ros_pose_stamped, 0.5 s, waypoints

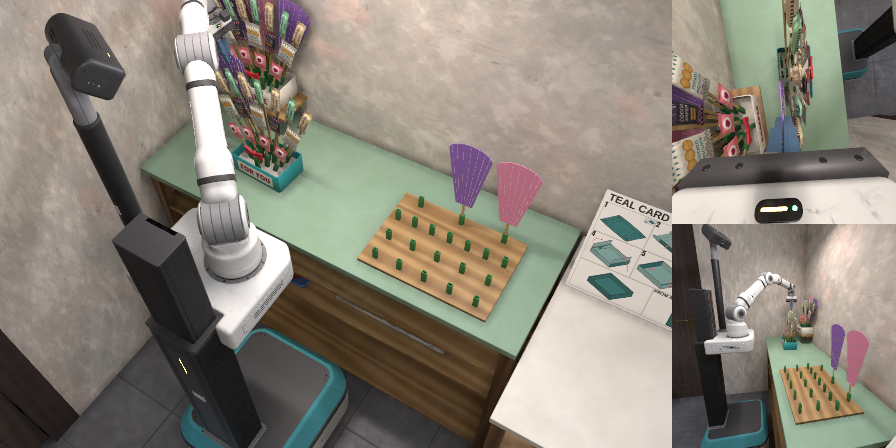R 559 385 369, -2 -31 -95, -100 7 0, 0. Base. Camera -595 -819 1566, 50 37 -78, 54 -84 -5
pose: {position: {x: 0.5594, y: 0.3853, z: 0.3687}, orientation: {x: 0.672, y: -0.724, z: 0.107, w: 0.114}}
gripper: {position: 0.0003}
base: {forward: 0.0000, left: 0.0000, turn_left: 0.000}

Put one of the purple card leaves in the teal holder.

pose: {position: {x: 0.5593, y: 0.3819, z: 0.3568}, orientation: {x: 0.672, y: -0.724, z: 0.107, w: 0.114}}
gripper: {position: 0.0000}
base: {forward: 0.0000, left: 0.0000, turn_left: 0.001}
